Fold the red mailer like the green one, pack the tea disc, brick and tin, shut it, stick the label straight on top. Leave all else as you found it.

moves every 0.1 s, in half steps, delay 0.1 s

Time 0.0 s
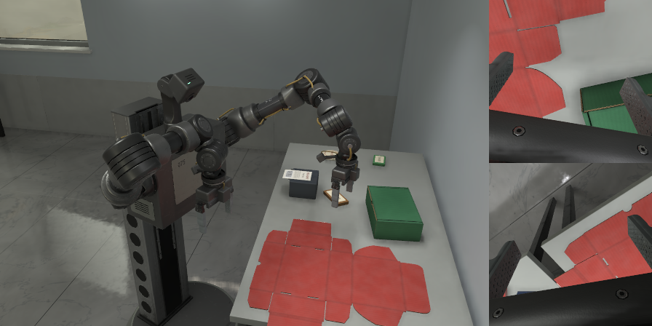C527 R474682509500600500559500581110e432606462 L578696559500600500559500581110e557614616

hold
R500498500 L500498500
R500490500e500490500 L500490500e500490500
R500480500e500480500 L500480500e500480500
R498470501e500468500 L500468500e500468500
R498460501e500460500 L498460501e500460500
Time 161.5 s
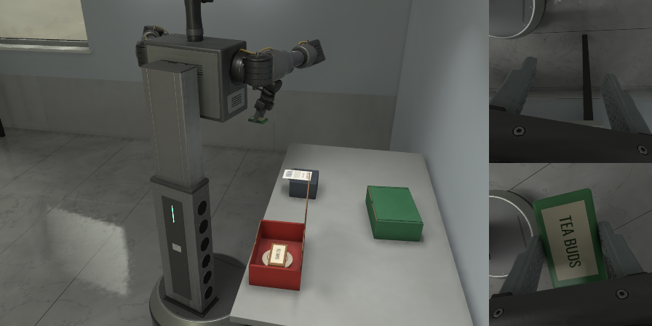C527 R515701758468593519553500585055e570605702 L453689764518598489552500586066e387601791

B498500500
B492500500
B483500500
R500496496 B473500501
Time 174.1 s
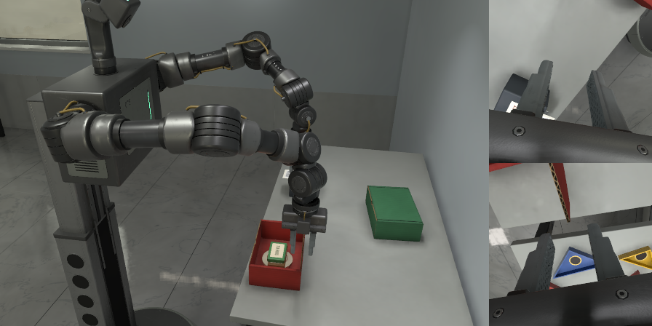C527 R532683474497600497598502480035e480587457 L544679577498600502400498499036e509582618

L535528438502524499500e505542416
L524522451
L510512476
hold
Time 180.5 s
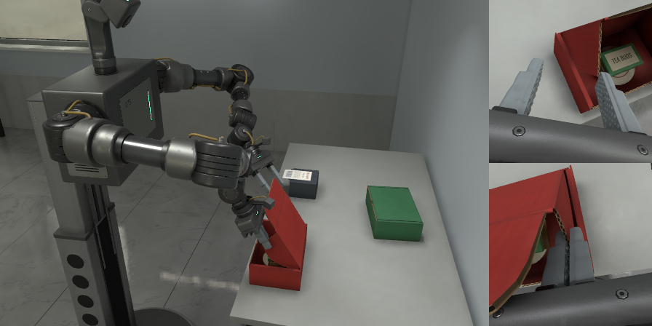C527 R512698499547588490477501403002e480605453 L522688565554563444427503432062e492621666

L516514483478576451500
L514514483478578451500e487524505
L509516484479576452500
L507518483482576453500
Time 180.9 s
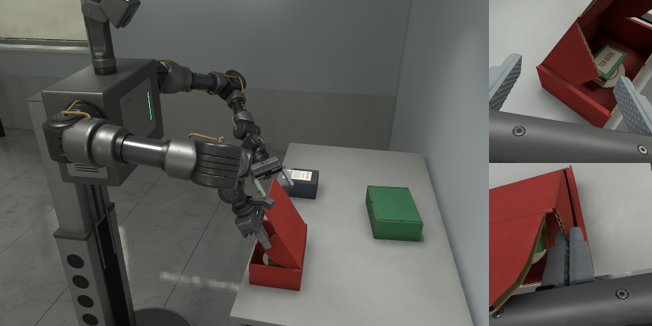C527 R512698499547588490477501403002e480605453 L525690563535540415407523472095e484629673

L506520486483576455500
L503518489482572458500
L501512493487552471500
L498506496
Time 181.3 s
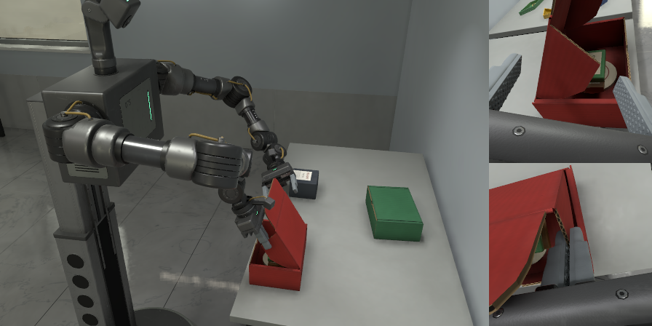C527 R512698499547588490477501403002e480605453 L527694560499523403414549513095e489633664

L499500498498506496500
hold
hold
L501506472
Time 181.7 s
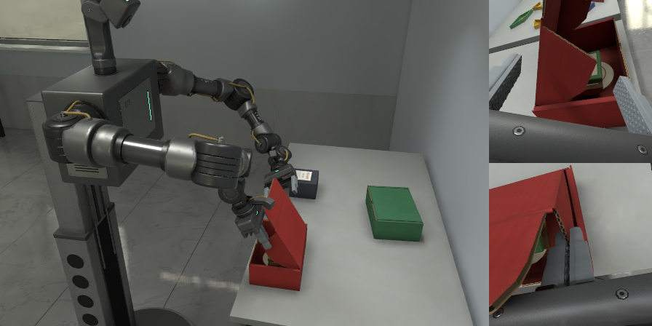C527 R512698499547588490477501403002e480605453 L526694560494522403416552517095e491634660

L501512447501502502500
L501516429
L502514433501502502460
L500510454500502500460
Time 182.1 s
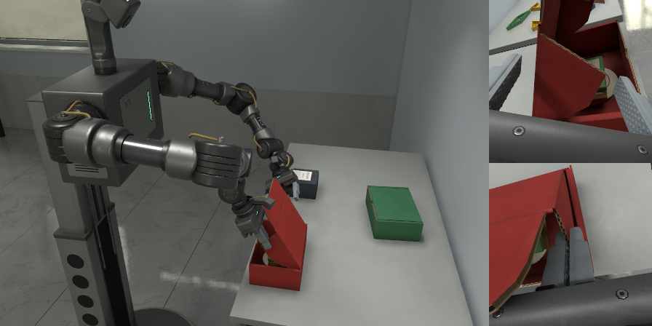C527 R512698499547588490477501403002e480605453 L527697550493522403416552518095e494637654

L499502480500502500460
L499500498
L501498502500500500460
L500500500500500500460
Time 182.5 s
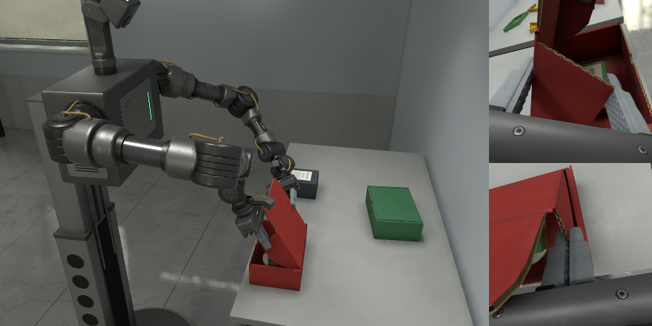C527 R512698499547588490477501403002e480605453 L527697546492522403416551519067e495638649

R500500500502500499522 L500500500502500499490
L500500500502500499490
L500500500502500499490
hold
